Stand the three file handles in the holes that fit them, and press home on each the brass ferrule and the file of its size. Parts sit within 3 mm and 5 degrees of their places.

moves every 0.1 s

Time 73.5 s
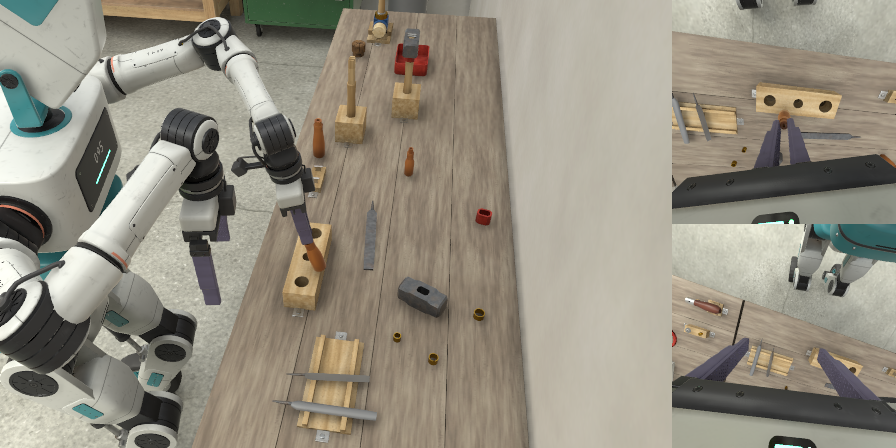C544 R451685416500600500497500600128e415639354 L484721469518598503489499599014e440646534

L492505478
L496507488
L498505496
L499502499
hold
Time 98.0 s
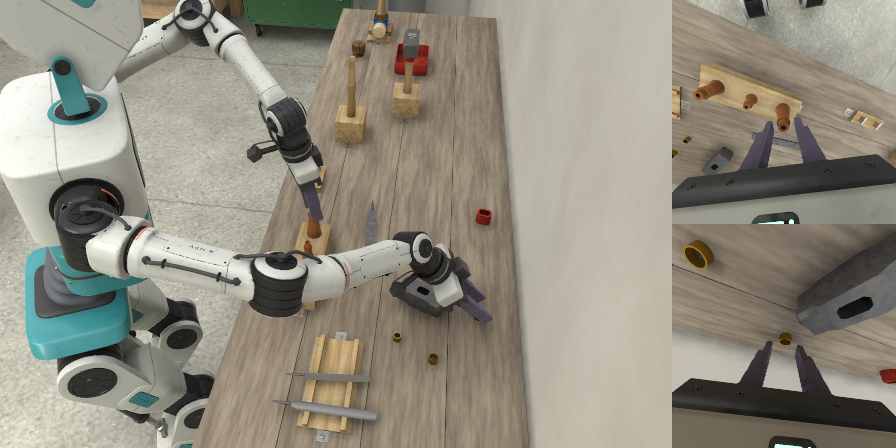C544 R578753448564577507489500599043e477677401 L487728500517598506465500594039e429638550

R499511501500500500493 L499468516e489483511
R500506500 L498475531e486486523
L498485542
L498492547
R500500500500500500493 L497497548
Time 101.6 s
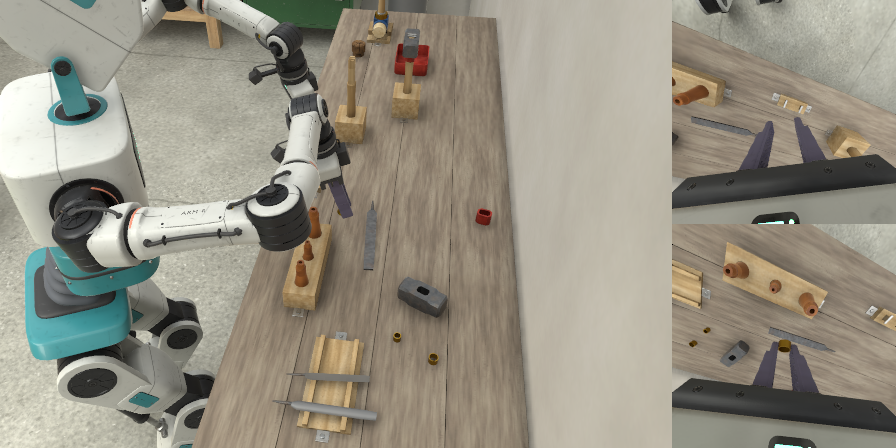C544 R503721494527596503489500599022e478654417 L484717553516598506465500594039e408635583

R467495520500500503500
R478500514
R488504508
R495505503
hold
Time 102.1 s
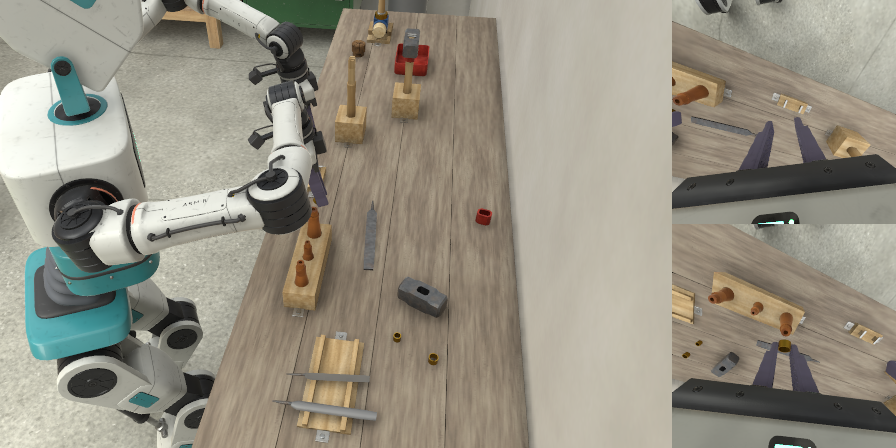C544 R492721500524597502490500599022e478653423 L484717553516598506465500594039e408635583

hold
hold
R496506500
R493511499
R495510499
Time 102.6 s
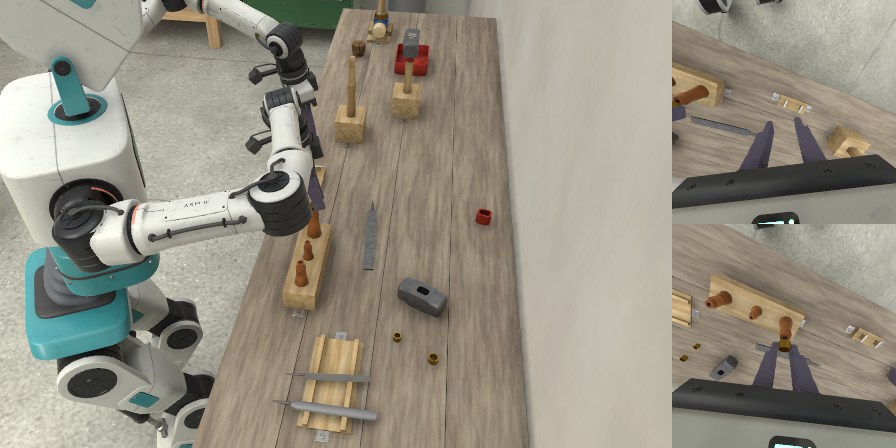C544 R490724500524597503489500599022e478654423 L484717553516598506465500594039e408635583

R498506500
R500504500
R500503500
R499502500
R498500499
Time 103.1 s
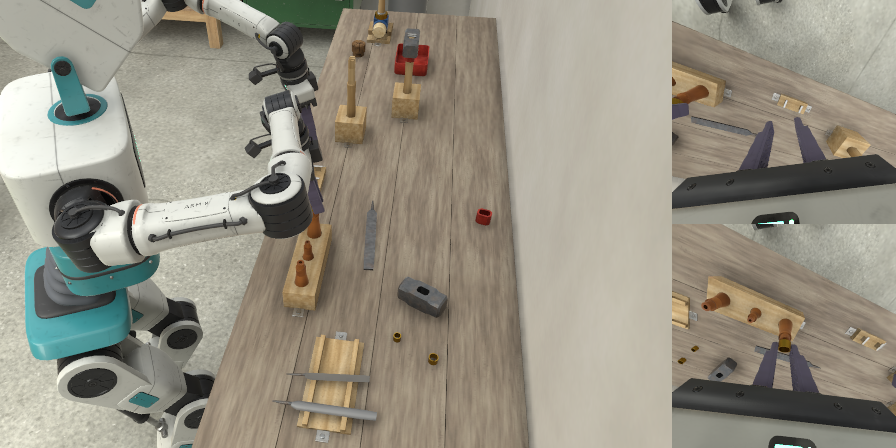C544 R490726500524597503489500599022e479655423 L484717553516598506465500594039e408635583

R497500499500500498500
R497500500500500496500
R497500500501500490500e498491504
R498500500501500484500
R498500500502500482500
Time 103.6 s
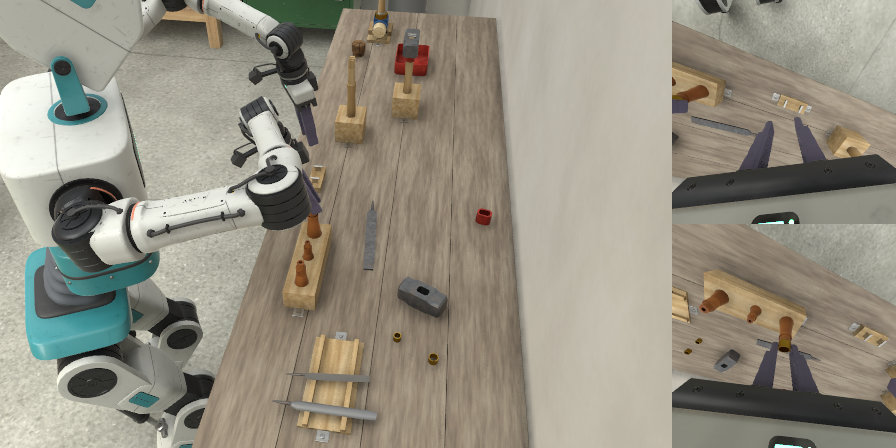C544 R488726500542591504490500599022e478652424 L484717553516598506465500594039e408635583

R499500500502500483500
R499500500502500483500
R500501500501500484500
R500501500501500490500
hold
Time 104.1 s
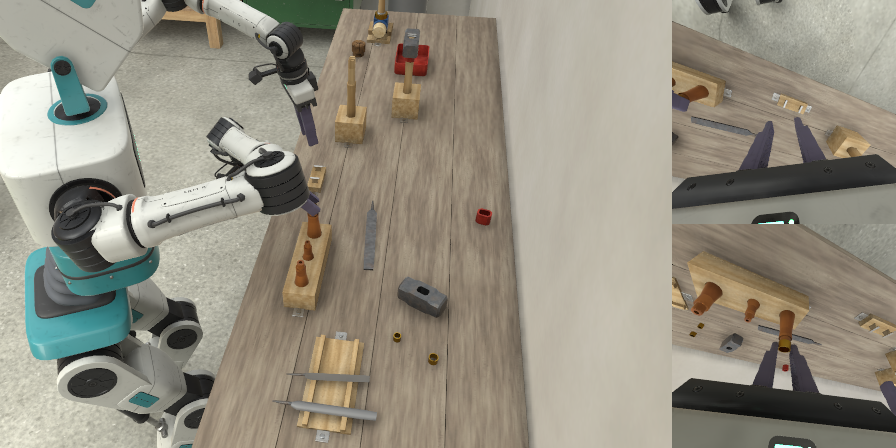C544 R488726500564577507489500599022e477651431 L484717553516598506465500594039e408635583

hold
hold
R500503500500500500490
R501506500500500500510
R501505500500500500507
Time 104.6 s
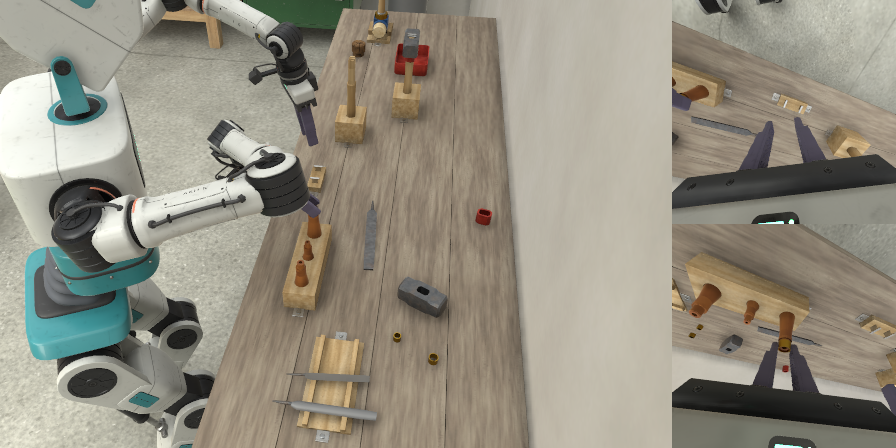C544 R488728500564577507490500599022e477651431 L484717553516598506465500594039e408635583

hold
hold
hold
hold
R500499500499500502500
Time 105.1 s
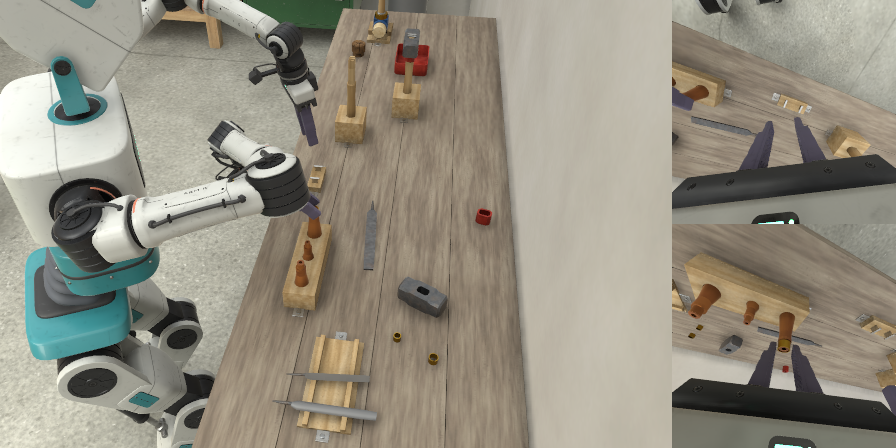C544 R488728500563577507489500599029e477652431 L484717553516598506465500594039e408635583

R499493500499500510500
R499488500498500518500
R499490500498500522500
R498496500498500523478
R497501500498500523500
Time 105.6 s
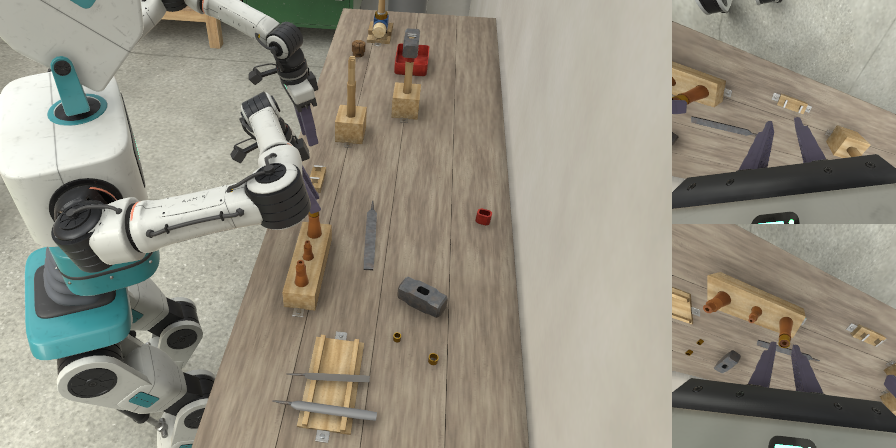C544 R488724499532595503490500599029e478651424 L484717553516598506465500594039e408635583

R498503500498500522500
R498505500498500522500
R498507500498500521500
R499509500499500513500
R500510499
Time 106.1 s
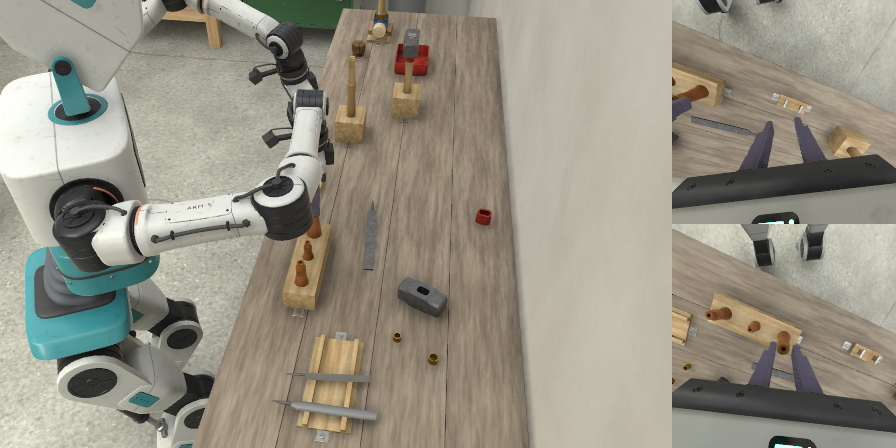C544 R487727500499600500490500599022e479658425 L484717553516598506465500594039e408635583

R500510499
R500512499
R500515500
R500517500
R500517499
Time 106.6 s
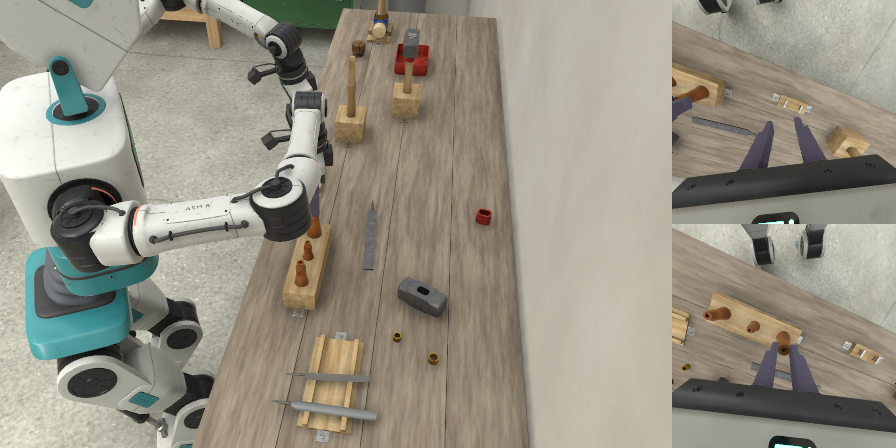C544 R487728500500600500490500599022e479658425 L483717553517598506465500594039e408635583

hold
hold
R500509500
R500502500499500501510
R500500500499500500507
hold
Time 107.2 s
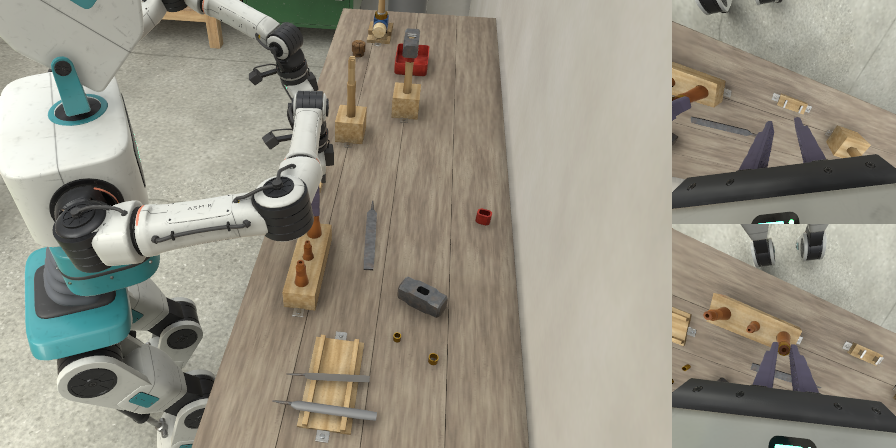C544 R487728500500600500490500599022e479658425 L484717553516598506465500594039e408635583

hold
hold
hold
R500499500
R500495500
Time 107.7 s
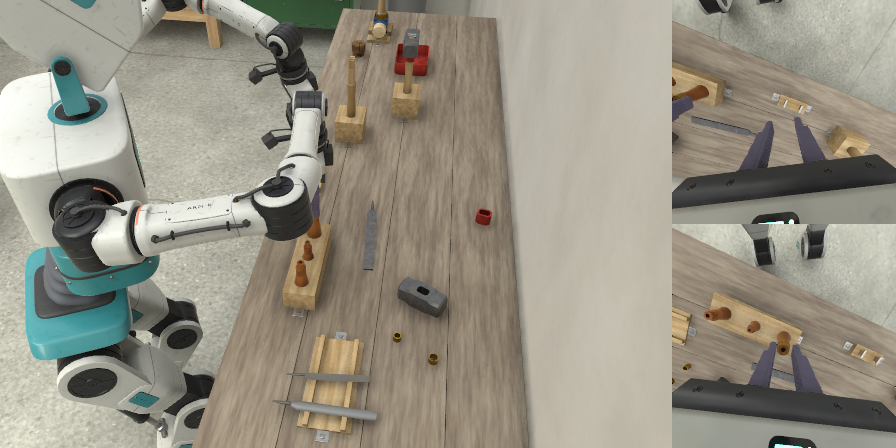C544 R487728500500600500490500599029e479658425 L484717553516598506465500594039e408635583

R500491499
hold
R500498500
R500500500500500500478
hold
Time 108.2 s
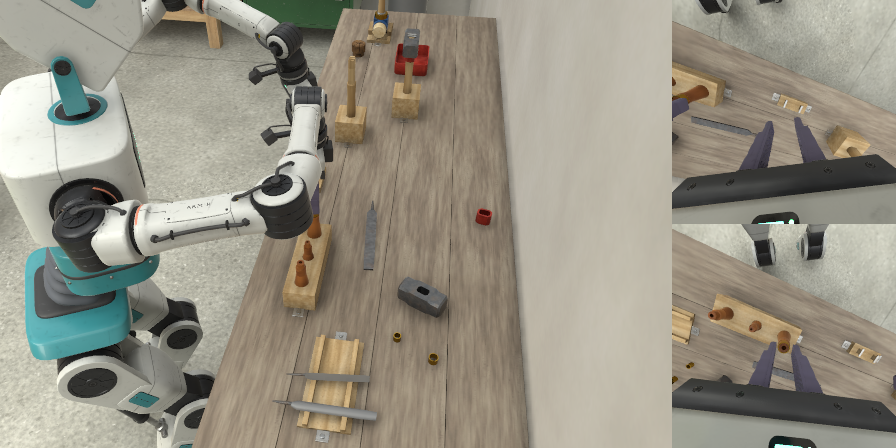C544 R487725499500600500490500599029e479657425 L484717553516598506465500594039e408635583

hold
hold
hold
hold
R500501500
R500505500
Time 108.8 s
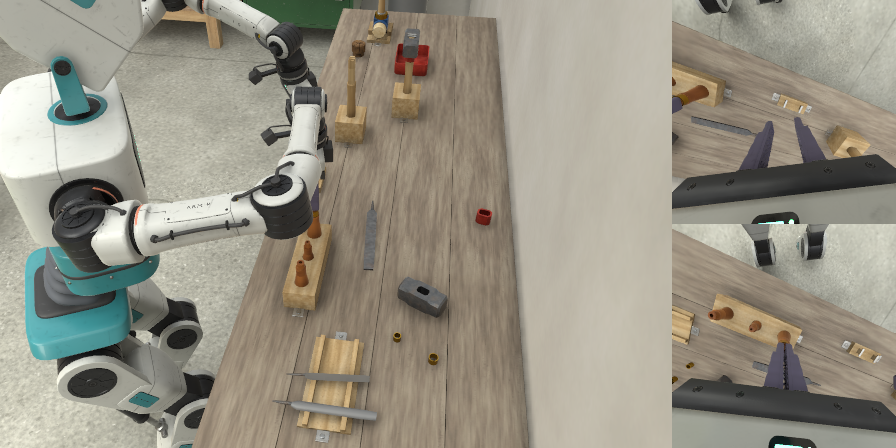C544 R487726499500600500490500599003e479657425 L484717553516598506465500594039e408635583

R500509500
R500511500
R500513500
R501517500
R501520500
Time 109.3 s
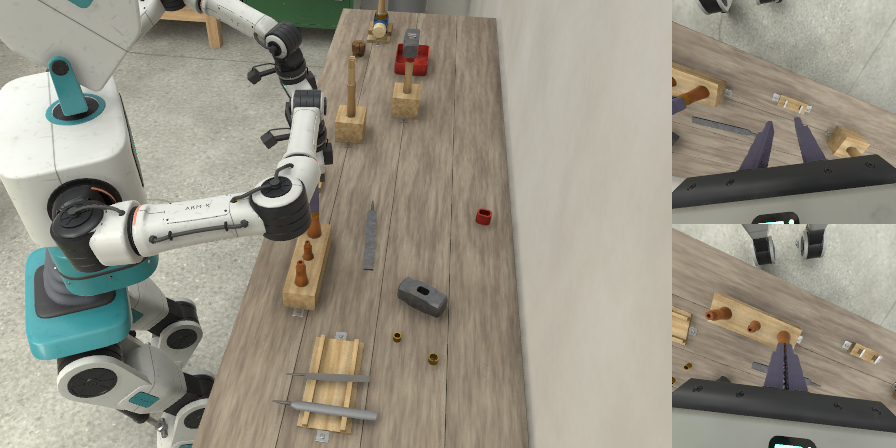C544 R487727500501600500490500599003e479658425 L483717553517598506465500594039e408635583

R500521499
R500521499
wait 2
R503504495
R507490490500500500533
R516491478
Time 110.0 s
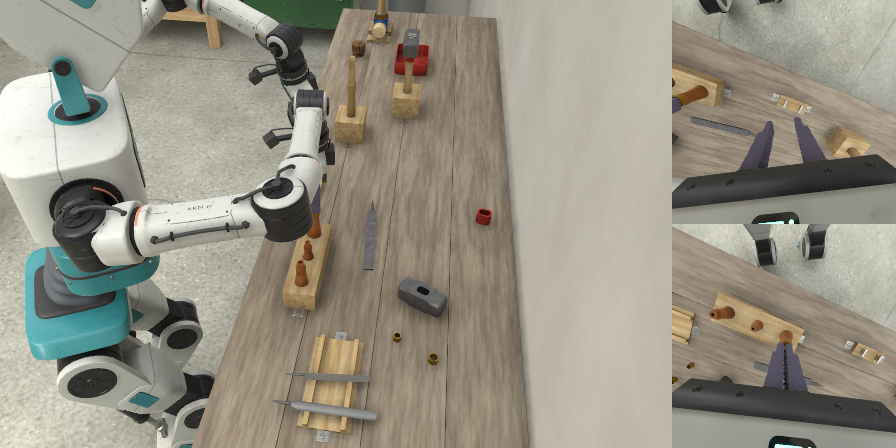C544 R488726498500600499490501599003e479658423 L484717553516598506465500594039e408635583

R521501467501500498500
R526512460500500497500e498502463
R529516458500500497500
R529517458500500496500
R528519458500500496500
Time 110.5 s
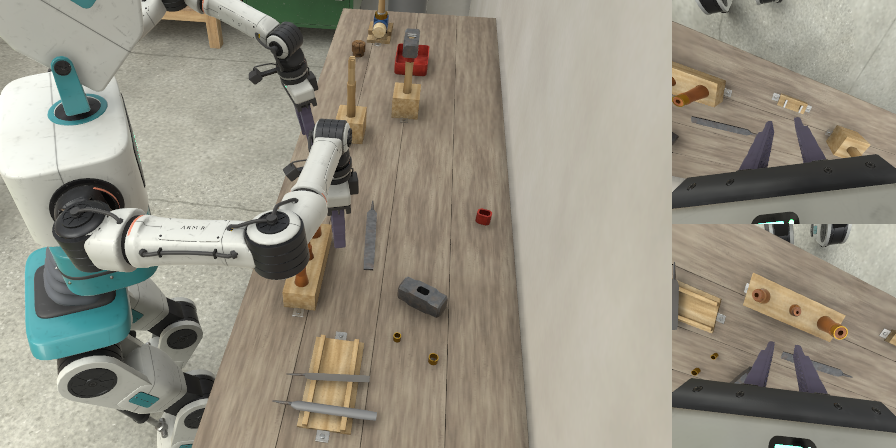C544 R502731477505600501490500599036e478660404 L484717553516598506465500594039e408635583

R529519457500500496500
R528519457500500496500
R528518458500500496500
R529519458500500496500
R529519458500500496500
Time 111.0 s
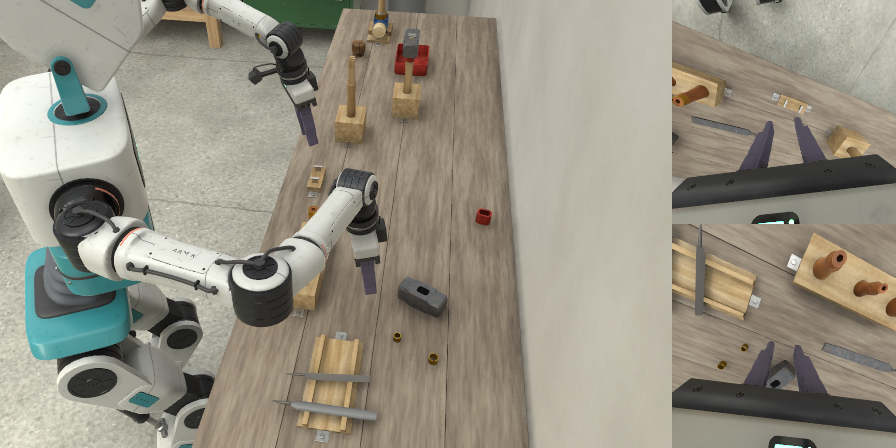C544 R518741453512599501490500599036e473665388 L484717553516598506465500594039e408635583

R528518459500500496500
R525516464500500497500
R520514470500500498500e495503489
R514509478e496500493
R509505486
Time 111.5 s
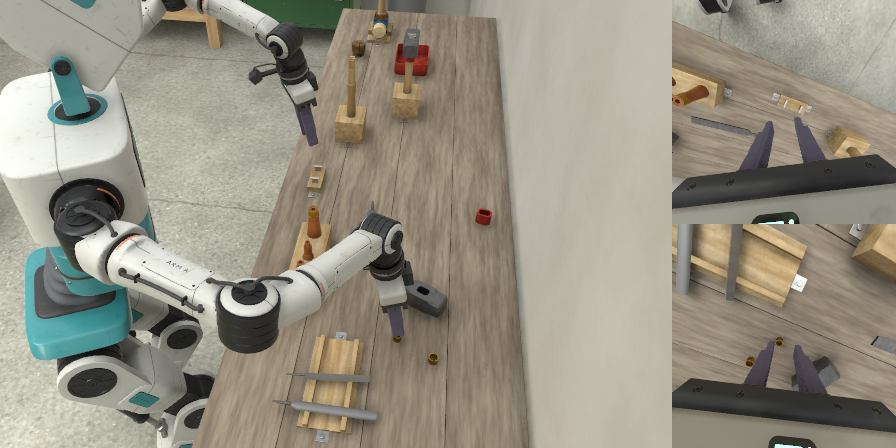C544 R531749435517599502489500599036e469668380 L484717553516598506465500594039e408635583

R505503494
hold
hold
hold
hold
R499508500
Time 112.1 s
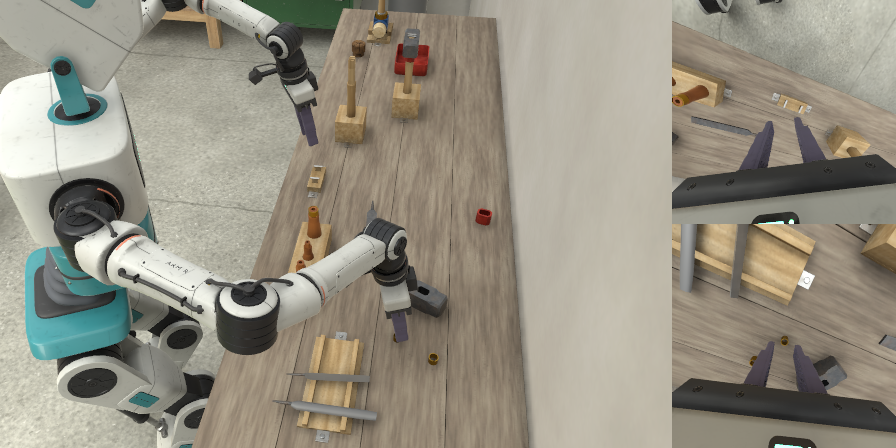C544 R532750434517599502490500599036e469669380 L484717553516598506465500594039e408635583

R498516500500500499500
R499517499
R500513499500500500493
R500509500
hold
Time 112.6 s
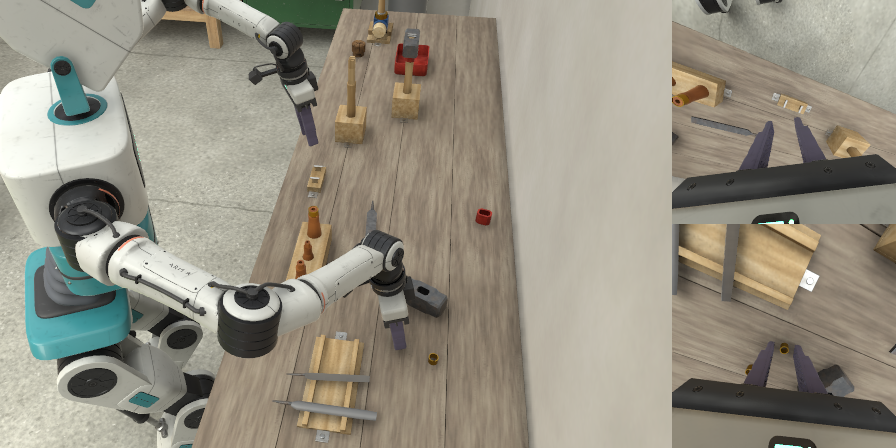C544 R531757433517598502489500599036e469671380 L484717553516598506465500594039e408635583

R500501500
R500500500500500499493
hold
R500500500500500500493
hold
